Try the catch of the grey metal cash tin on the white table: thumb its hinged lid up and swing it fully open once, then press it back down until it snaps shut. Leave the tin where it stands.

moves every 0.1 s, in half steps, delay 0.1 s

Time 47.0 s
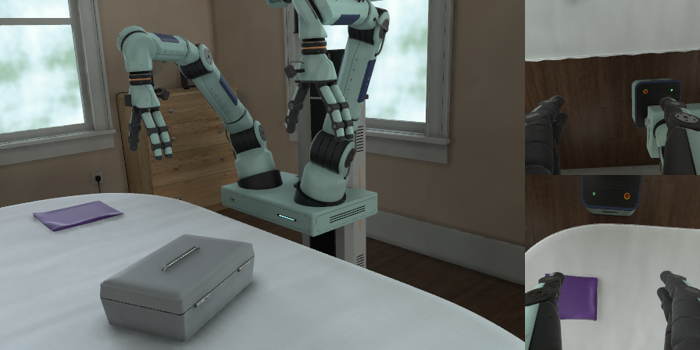C514 R416564599500600500562500422152t500408677i515590678m485590678e445507682 L529549554500600500438500578153t500592677i515409678m485409678e578487628

hold
L495502496499500498500t500496500i500504500m500504500
L485506489496502498500t500493500i500508500m500508500
L471510479492502499500t500490500i500510500m500510500
L460512472489504498500t500489500i500510500m500510500
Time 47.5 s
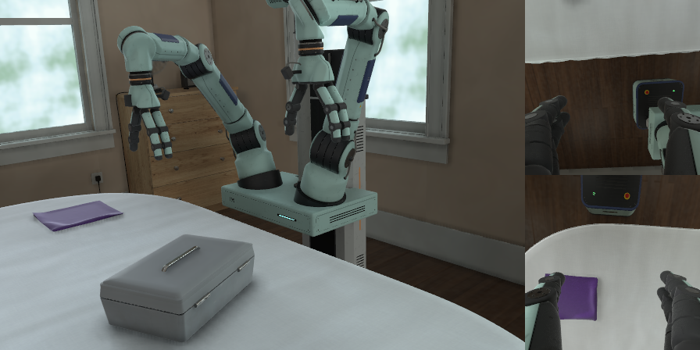C514 R416564599500600500562500422152t500408677i515590678m485590678e445507682 L527550552501600498439502579149t500587677i515416678m485416678e577487627

L450516464487506495500t500491500i500510500m500510500
L439522455484506494500t500493500i500511500m500511500
L430526449481506494500t500494500i500511500m500511500
L422528445479508495500t500494500i500511500m500511500
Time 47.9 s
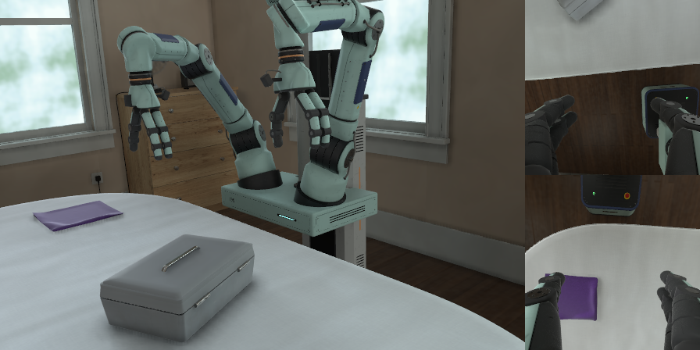C514 R416564599500600500562500422152t500408677i515590678m485590678e445507682 L516554544504599488442512580125t500575677i515428678m485428678e572488621

L420528442477508495500t500493500i500511500m500511500
L419528440477508495500t500493500i500511500m500511500
L419528440477508495500t500492500i500511500m500511500
L419530440477508495500t500492500i500511500m500511500
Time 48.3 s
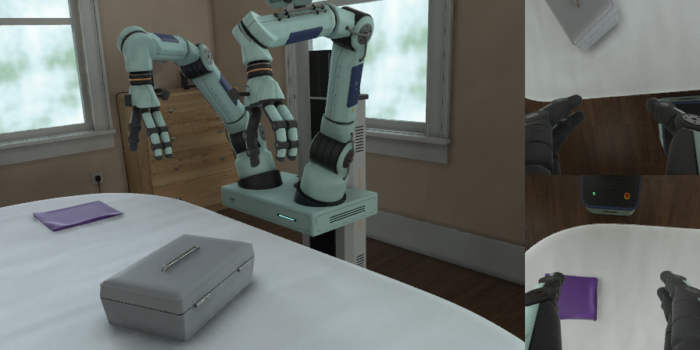C514 R416564599500600500562500422152t500408677i515590678m485590678e445507682 L498560531508596472447527580104t500567677i515442678m485442678e562490610

L419530440477508495500t500491500i500512500m500512500
L420530439475508493500t500491500i500512500m500512500
L420530439475508493500t500491500i500512500m500512500
L419530440477510495500t500491500i500505500m500505500
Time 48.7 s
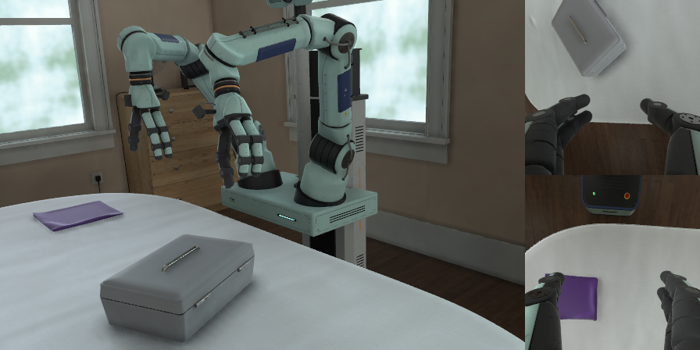C514 R416564599500600500562500422152t500408677i515590678m485590678e445507682 L481567518511590457454543577080t500557677i515455678m485455678e548495599

L419530440477510495500t500491500i500505500m500505500
L420530439475508493500t500490500
L420530439475508493500t500490500
L420530439477508495500t500496499i500505499m500505499
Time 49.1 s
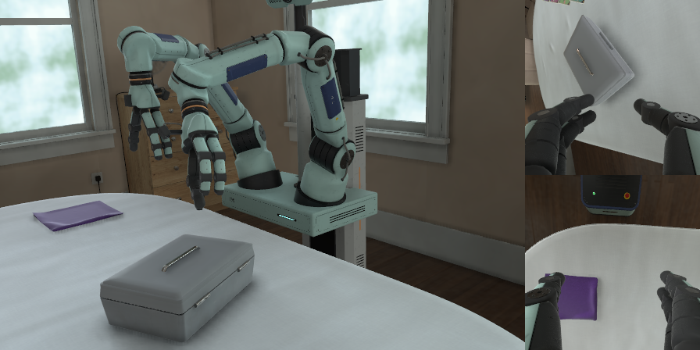C514 R416564599500600500562500422152t500408677i515590678m485590678e445507682 L463573505512581442461557572063t500546677i515461678m485461678e532502591

L420528439475510493500t500488497i500511498m500511498e428550470
L420530439475510493500t500498500i500499500m500499500e427556473
L424530441477508495500i500497500m500497500e427558480
L429526445478508496500t500503501i500494501m500494501e431558485
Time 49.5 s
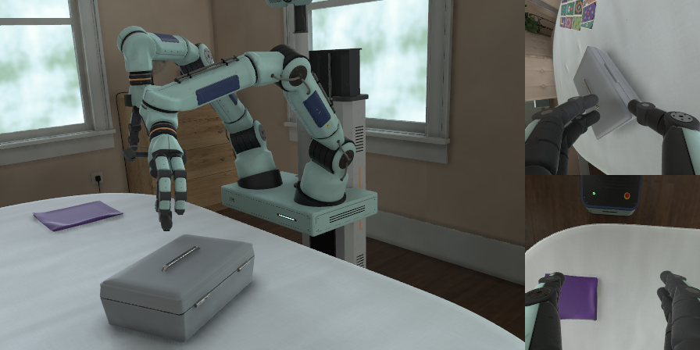C514 R416564599500600500562500422152t500408677i515590678m485590678e445507682 L446580492512570430468570564050t500538676i515466678m485466678e515513586

L439522452479508495500e440554488
L450520460482506495500
L461514469488504496500
L476506480492504499500
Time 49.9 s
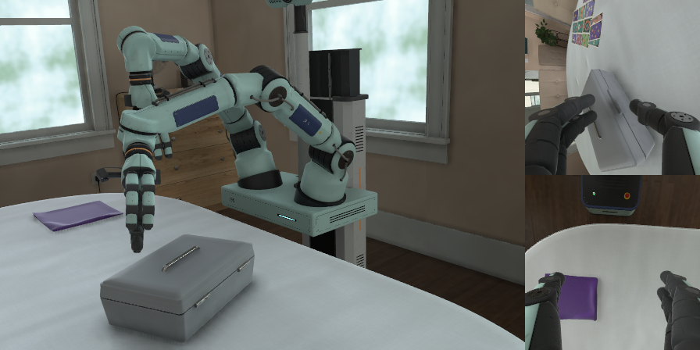C514 R416564599500600500562500422152t500408677i515590678m485590678e445507682 L433584483511560421473578556056t500540677i515462678m485462678e501526583

L486502488494502499500
L493502493
L494502495497502500500
hold
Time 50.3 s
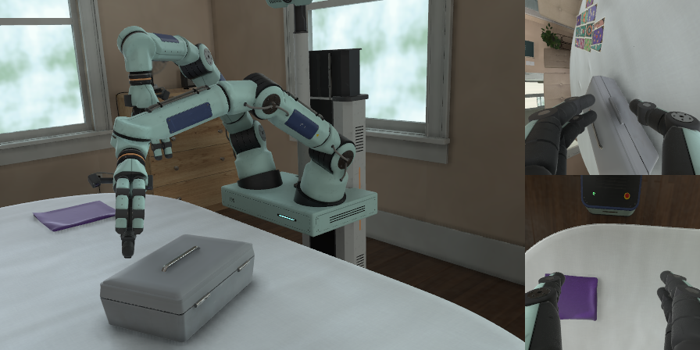C514 R416564599500600500562500422152t500408677i515590678m485590678e445507682 L430585480510558419474580554056t500540677i515462678m485462678e497530583

hold
L500500500
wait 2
L508512484
L519522467
